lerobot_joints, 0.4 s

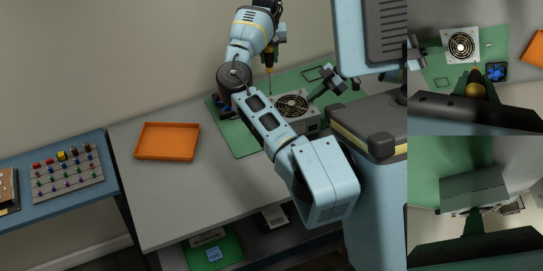R joints 82 24 -63 83 96 -58 -47, 553 21 113, 3 80 -60, -100 3 0, 0. L joints 124 19 -86 62 -84 102 -156, 608 150 285, 0 -1 -100, 33 94 -1, 31. Torso joints 441. Base. Camera -572 575 1235, 69 -10 -71, -26 -96 -13
{"right_j1.pos": 81.8, "right_j2.pos": 24.0, "right_j3.pos": -62.8, "right_j4.pos": 82.7, "right_j5.pos": 96.5, "right_j6.pos": -57.6, "right_j7.pos": -46.8, "right_grip.pos": 0, "left_j1.pos": 124.3, "left_j2.pos": 19.5, "left_j3.pos": -85.6, "left_j4.pos": 61.7, "left_j5.pos": -83.9, "left_j6.pos": 102.1, "left_j7.pos": -156.2, "left_grip.pos": 28, "t1.pos": 440.8, "forward.pos": 0.0, "left.pos": 0.0, "turn_left.pos": 0.0}

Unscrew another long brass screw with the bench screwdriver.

{"right_j1.pos": 81.7, "right_j2.pos": 23.7, "right_j3.pos": -63.3, "right_j4.pos": 82.2, "right_j5.pos": 96.1, "right_j6.pos": -57.9, "right_j7.pos": -46.8, "right_grip.pos": 0, "left_j1.pos": 123.2, "left_j2.pos": 19.9, "left_j3.pos": -85.8, "left_j4.pos": 62.7, "left_j5.pos": -84.4, "left_j6.pos": 101.0, "left_j7.pos": -155.6, "left_grip.pos": 0, "t1.pos": 440.4, "forward.pos": -0.1, "left.pos": 0.1, "turn_left.pos": 0.0}
